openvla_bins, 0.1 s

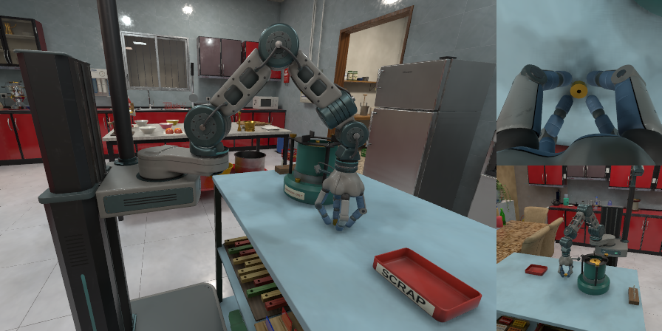R 269 164 700, -2 96 29, 98 8 -19, 38, tips 0 -28 157, 28 0 158, 0 29 158, -28 0 157. Base. Camera 374, 2 -96 -29

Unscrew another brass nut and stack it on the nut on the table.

128 124 127 128 128 128 60 128 128 128 128 128 128 128 128 128 128 128 128 128 128 128
